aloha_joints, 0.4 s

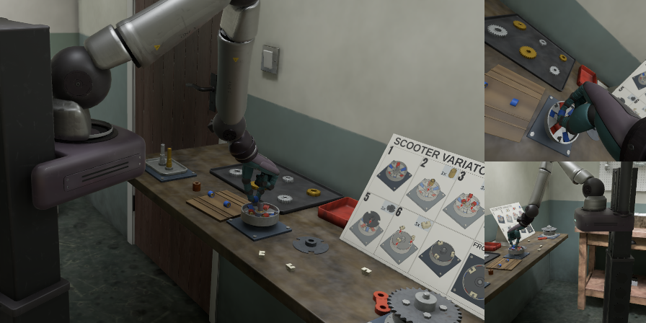R joints 42 57 26 116 23 -28 -37, 509 -122 79, 2 5 -100, 94 -33 0, 2, tips 15 34 124, 16 57 125, 6 45 63, -10 43 56, -22 42 51. Torso joints 849. Base. Camera -610 -820 624, 79 52 -33, 57 -82 7
[0.729, 0.991, 0.459, 2.020, 0.395, -0.497, -0.645, 0.02, 0.015, 0.034, 0.124, 0.016, 0.057, 0.125, 0.006, 0.045, 0.063, -0.010, 0.043, 0.056, -0.022, 0.042, 0.051, 0.849, 0.000, 0.000, 0.000]

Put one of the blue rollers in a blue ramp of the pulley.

[0.682, 1.005, 0.428, 1.997, 0.473, -0.505, -0.640, 0.00, 0.017, 0.045, 0.120, 0.018, 0.046, 0.122, 0.006, 0.045, 0.063, -0.011, 0.043, 0.055, -0.022, 0.042, 0.051, 0.849, 0.000, 0.000, 0.000]
